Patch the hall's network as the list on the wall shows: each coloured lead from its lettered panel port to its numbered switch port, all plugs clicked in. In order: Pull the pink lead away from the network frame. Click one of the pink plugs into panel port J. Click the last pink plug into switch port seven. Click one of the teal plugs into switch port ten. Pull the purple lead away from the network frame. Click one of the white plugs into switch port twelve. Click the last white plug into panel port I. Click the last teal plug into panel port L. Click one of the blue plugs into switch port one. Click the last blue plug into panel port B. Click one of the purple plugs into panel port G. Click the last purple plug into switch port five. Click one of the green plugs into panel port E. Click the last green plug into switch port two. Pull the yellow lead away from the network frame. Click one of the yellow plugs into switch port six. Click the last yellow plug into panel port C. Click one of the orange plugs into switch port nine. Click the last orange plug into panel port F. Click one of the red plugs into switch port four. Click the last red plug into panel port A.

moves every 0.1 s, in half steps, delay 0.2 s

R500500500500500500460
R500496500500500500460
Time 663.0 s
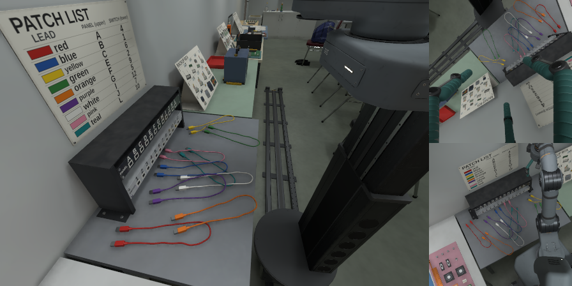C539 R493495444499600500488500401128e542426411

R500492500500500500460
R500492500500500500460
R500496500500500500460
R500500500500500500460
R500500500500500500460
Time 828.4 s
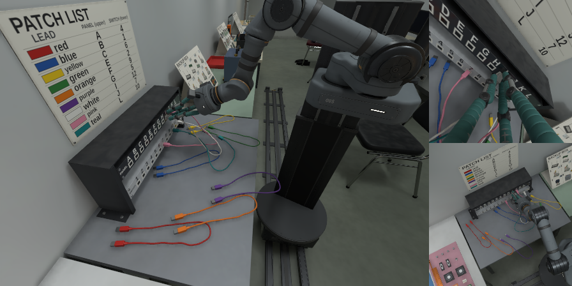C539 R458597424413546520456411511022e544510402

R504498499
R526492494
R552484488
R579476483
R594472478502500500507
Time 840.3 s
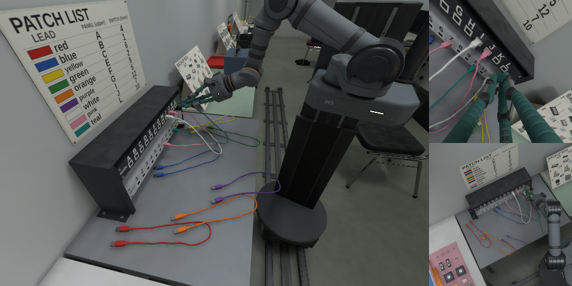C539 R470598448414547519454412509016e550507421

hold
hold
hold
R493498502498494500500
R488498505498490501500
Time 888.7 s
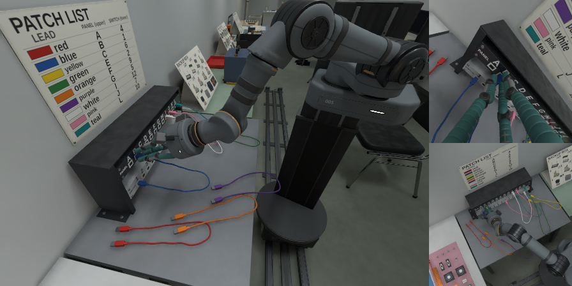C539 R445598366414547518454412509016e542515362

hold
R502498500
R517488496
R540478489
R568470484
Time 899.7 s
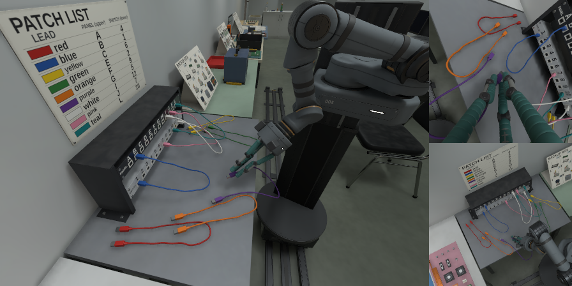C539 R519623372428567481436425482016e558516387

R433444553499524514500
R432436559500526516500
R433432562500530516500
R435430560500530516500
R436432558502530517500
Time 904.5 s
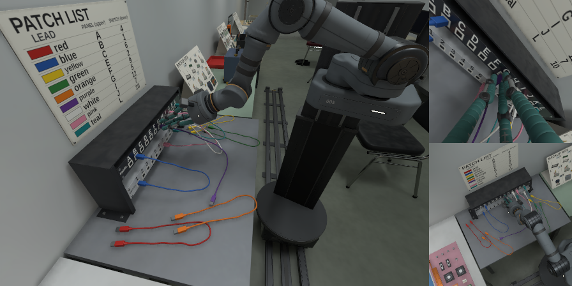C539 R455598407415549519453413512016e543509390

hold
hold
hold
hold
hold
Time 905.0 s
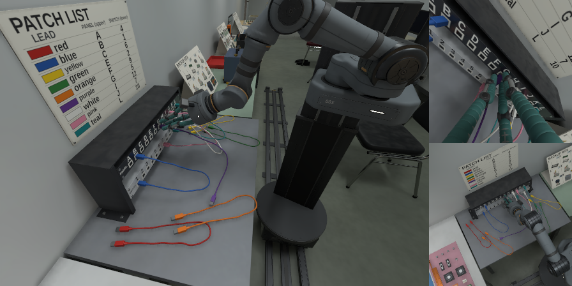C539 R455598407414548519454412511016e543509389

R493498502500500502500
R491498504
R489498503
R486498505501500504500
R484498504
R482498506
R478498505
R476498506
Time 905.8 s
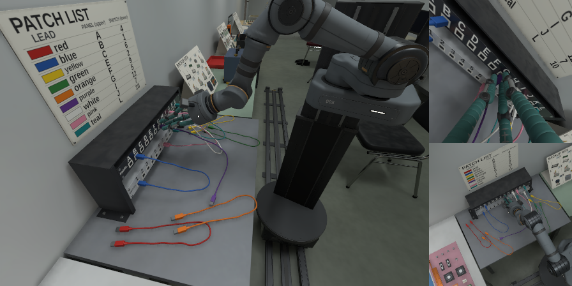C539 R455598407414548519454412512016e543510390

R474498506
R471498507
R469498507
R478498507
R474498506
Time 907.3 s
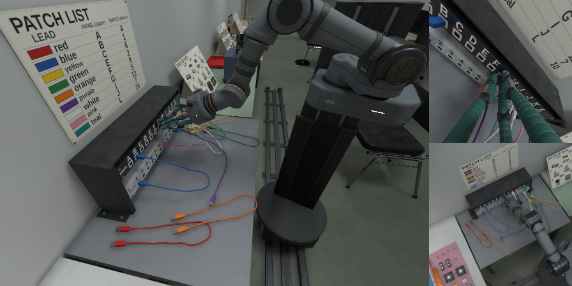C539 R454598408414548519453412512016e543509390

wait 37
R498502500
hold
hold
hold
R500500500
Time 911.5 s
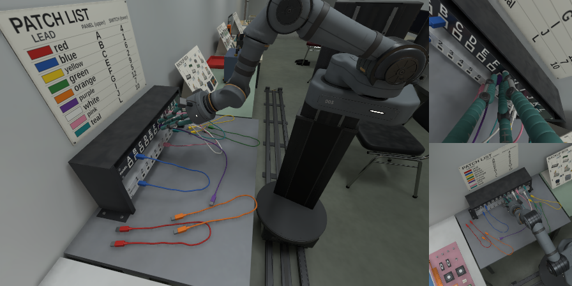C539 R454598408414548519453412512016e543509390

hold
hold
hold
R500500500500500500510
R500500500500500500507
hold
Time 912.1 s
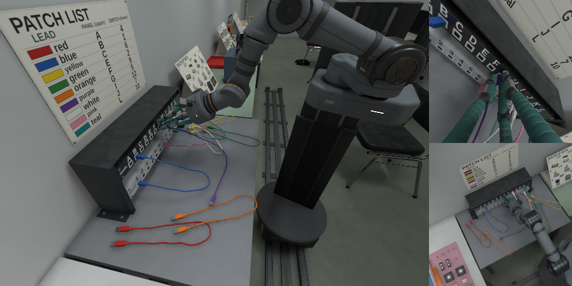C539 R454598408415548519453412512016e543509390

hold
hold
R511498497
R531492491
R559484486
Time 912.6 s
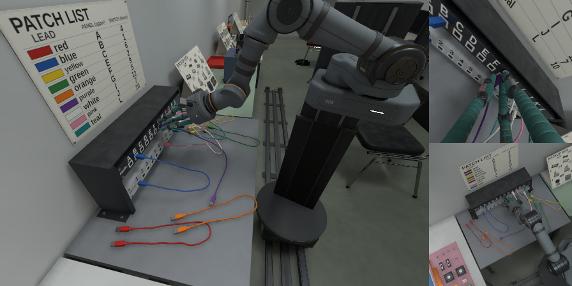C539 R454597408415548519453412512023e544509389

R583476482
R596476479500498500500
R595480476500496500507
R578492476500492498500
R559506478500486498500
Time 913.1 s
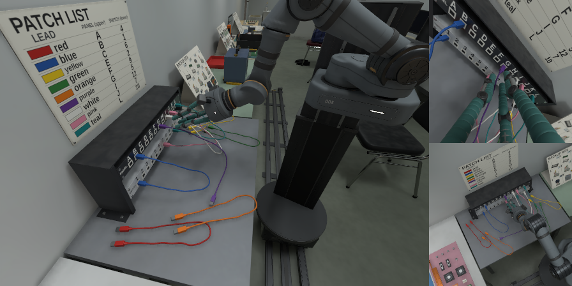C539 R473592403414548518453412511023e557500388

R539518475500476500500
R526526471500468500500
R517526471500464500500
R515526473498464500500
R513528472498462500500
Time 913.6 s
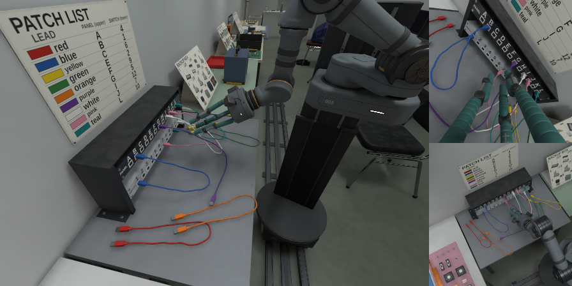C539 R486595396412548500452412501030e560502395

R513528474500462500500
R513526474500462502500
R515526473498462501500
R515528473498462500500
R515528475500462500500
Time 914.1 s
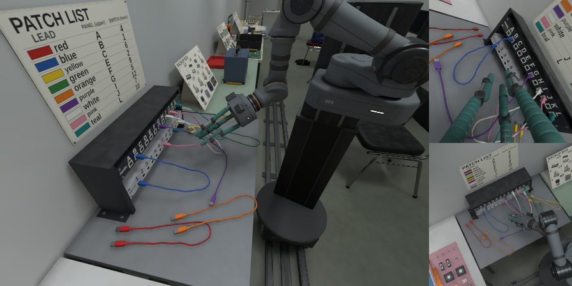C539 R490602389417548471455412485030e556509409

R515526475500460500500
R517526473500462500500
R519526474500462500500
R521526474500462500500
R521526474500464500500
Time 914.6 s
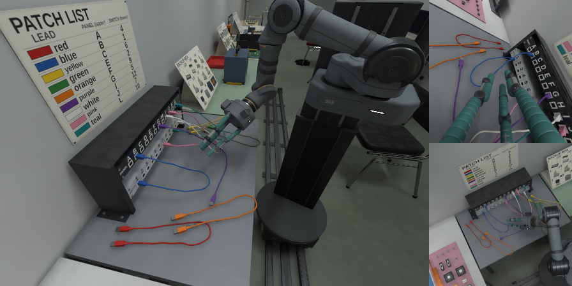C539 R494609382432547444463412471030e551517419

R523528475500464500500
R523526473500464500500e477534509
R523526473500462500500e477532502
R525528473500462500500
R523532475500466500500
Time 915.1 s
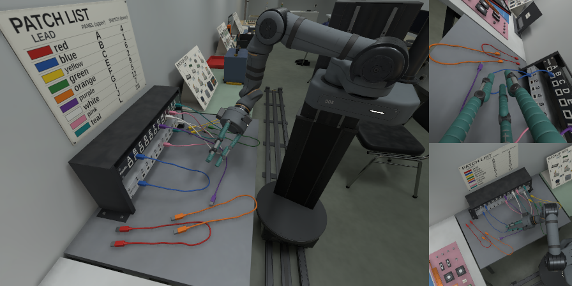C539 R500616374454547424476412460030e545525422

R518540476500472500500
R510548476502482500500
R504538483502490500500
R502518492
hold
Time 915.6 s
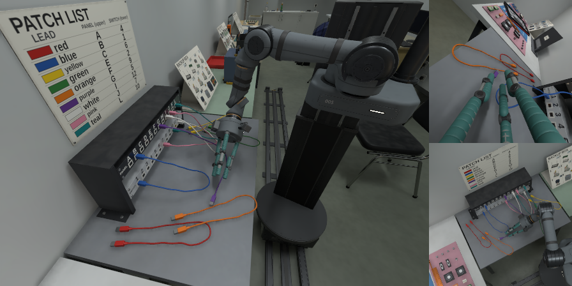C539 R505627368475547415487412455030e537536421

hold
R499500496
R490508481500504500500
R482516465500506500500
R478522457500508502500
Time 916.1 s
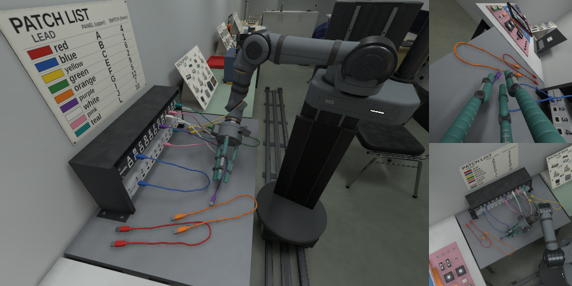C539 R505628367475547415487412455030e537537420

R479526460500508502500
R486530474
R495530488500502500490
R498522500e506524493
R500512502e509514496
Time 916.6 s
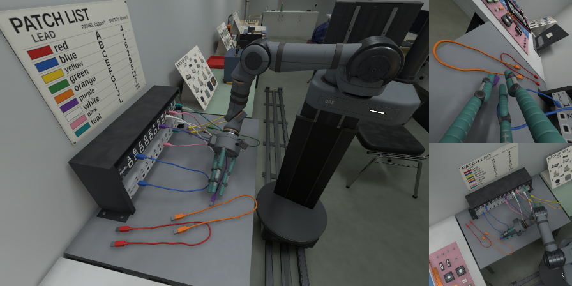C539 R500635357471547416485412456030e535544413

Re504504499
hold
hold
R500500500500500500480
hold
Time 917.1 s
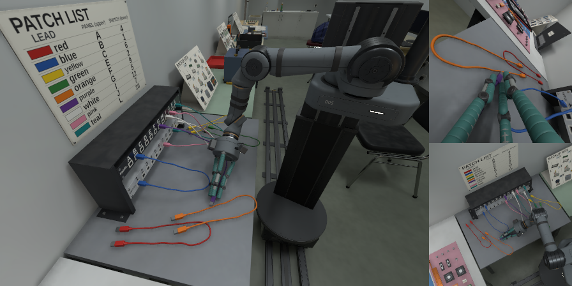C539 R500637357471547417485412456020e536546413

hold
hold
hold
hold
hold
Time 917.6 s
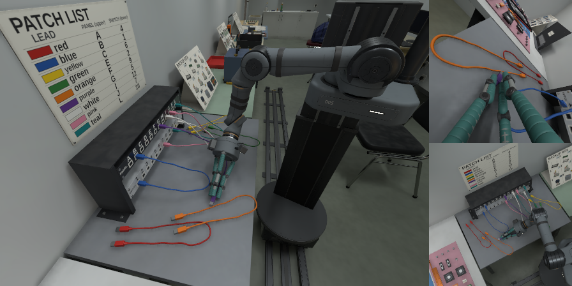C539 R500637357471547417485412456016e536546413

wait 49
R505496520
R513490538
R516476549
R517462546
R514446534
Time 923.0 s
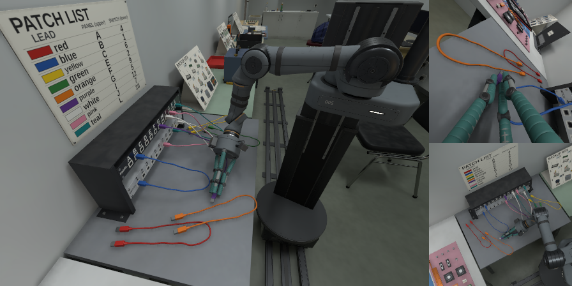C539 R502636363470547417485412456016e537543418

R509442523
R505462512
R501486502
hold
hold
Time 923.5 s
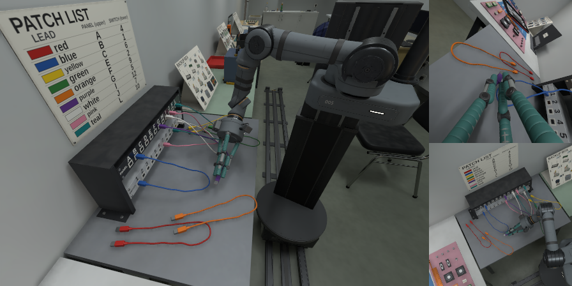C539 R505624370471547417485412455016e539533423

hold
hold
hold
hold
R491498504500510500500
R482494508500522500500
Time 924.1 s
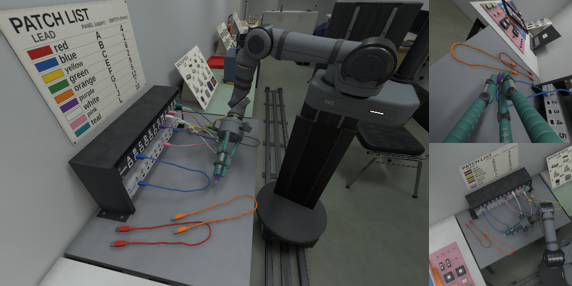C539 R504624370471547417485412456016e539533423

R473492510500530500500
R468490513500534500500
R466492514500538500500
R465492516500540500500
R465490516500540500500
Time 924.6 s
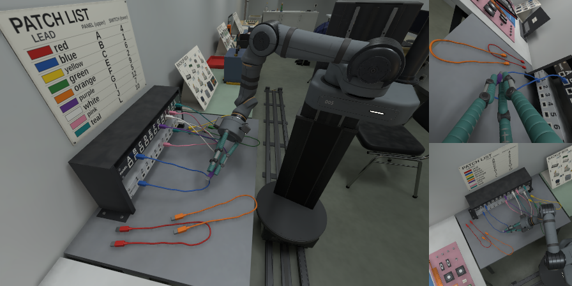C539 R497622373449547428473412462016e543530420

R466490514500538500500
R464490514500538500500
R465492516501538502500
R467492516501540502500
R467490516500540500500
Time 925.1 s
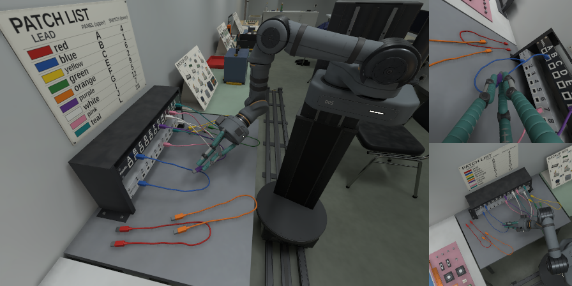C539 R487620377427547450462412473016e546526412

R467490516500540500500
R465490516500540500500
R466492514502540500500
R466490514502540500500
R465490516502540500500
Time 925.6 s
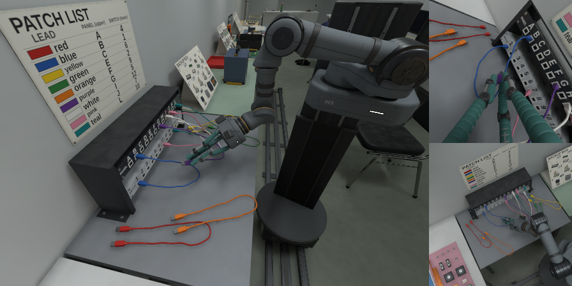C539 R479617382414547480454412489016e547524396

R465490516500540500500
R465490516500538500500
R464494514502536500500
R453506515502530500500
R443518514500522502500
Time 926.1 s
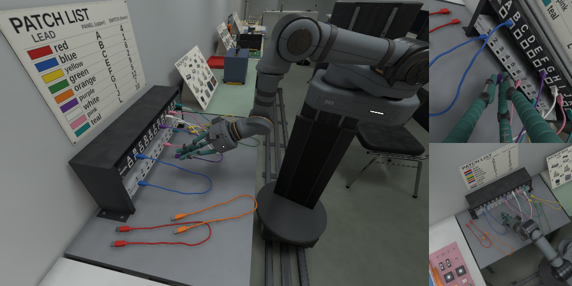C539 R469615386412547510453412505016e548523379

R441524514500512502500
R450524512500504500500
R469514507
hold
hold
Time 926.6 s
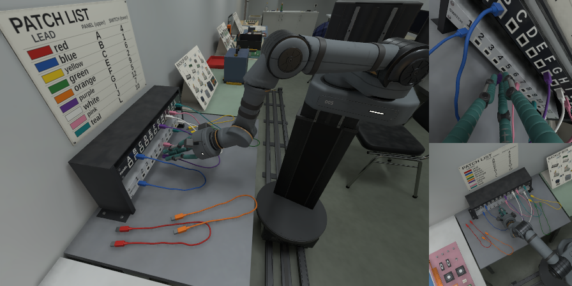C539 R457620390414547521454412510016e541530375

hold
hold
hold
hold
R496500501498500501500
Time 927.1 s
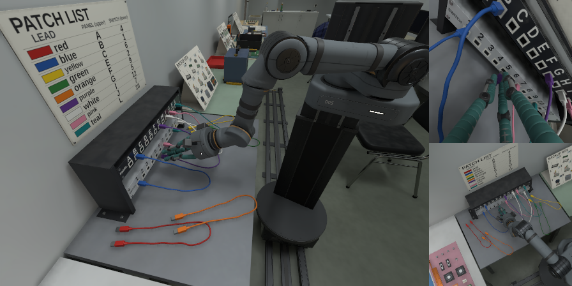C539 R457620389414547520454412510016e541530376

R489498503497498503500
R488498505
R491500504500500502500
R491500502
R492500500
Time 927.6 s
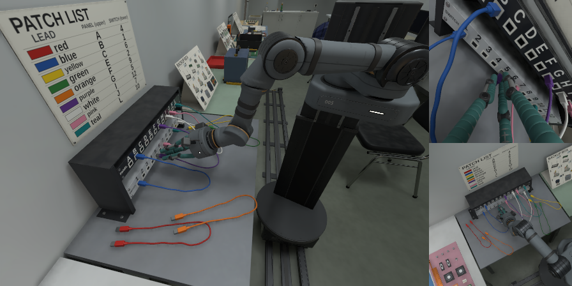C539 R454620390413545519456411511016e540531377

R494500500
hold
hold
hold
R492500500
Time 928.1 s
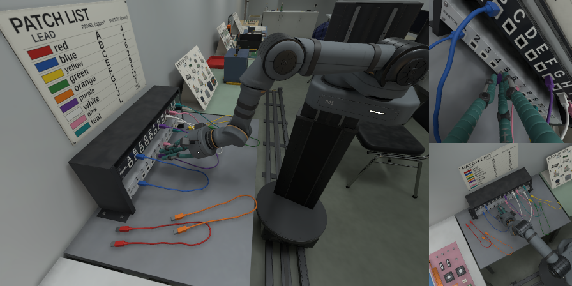C539 R454620390413545519456411511016e540531377

R487500501
R483500502
R483500504
R483498504
R480498505
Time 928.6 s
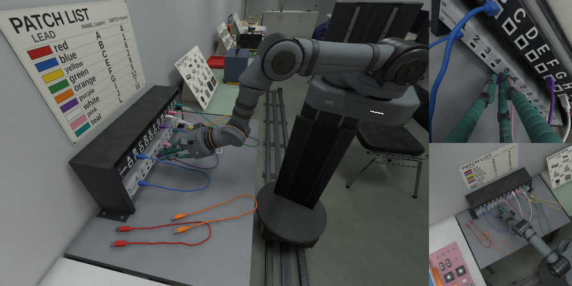C539 R453620390413546519455411511016e539532377

R476498504
R474498506
R474496506
R472496505
R471498507
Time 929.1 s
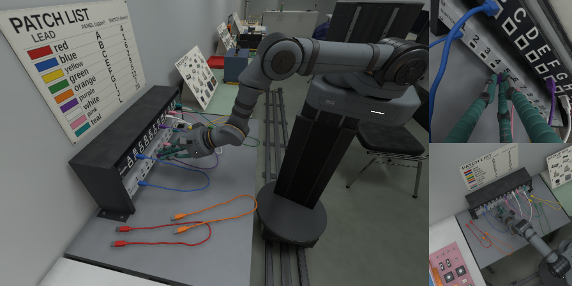C539 R452620391414547519455412511016e538532377

R471498507
R469498507
R469496507
R474498506
R474496506
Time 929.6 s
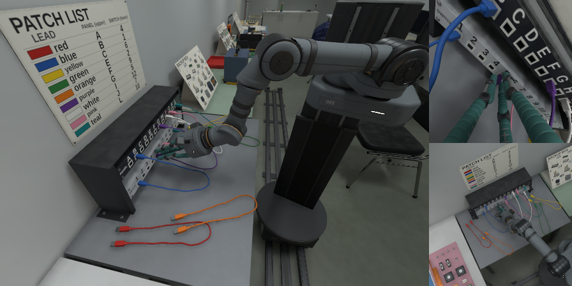C539 R450620391414547519454412511016e537532378

R472496505
R469496507
R467496506
R465498508
R494506500500500500500
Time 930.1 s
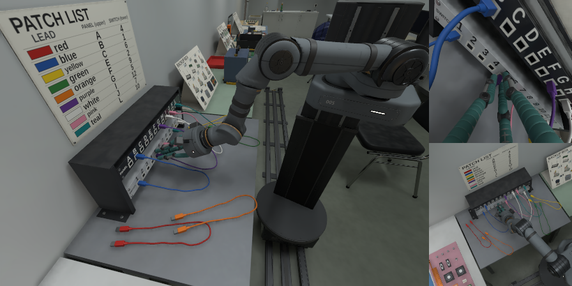C539 R450620391414547519454412511016e537532378

hold
hold
hold
hold
hold
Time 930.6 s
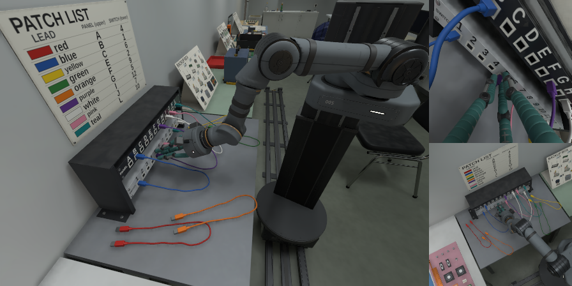C539 R450620391414547519454412511016e537532378

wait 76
R498502500
hold
hold
hold
R500500500
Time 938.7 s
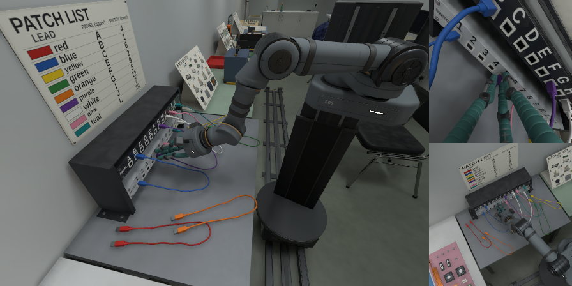C539 R450620391414547519454412511016e537531377

hold
hold
hold
hold
R500500500500500500510
R500500500500500500507
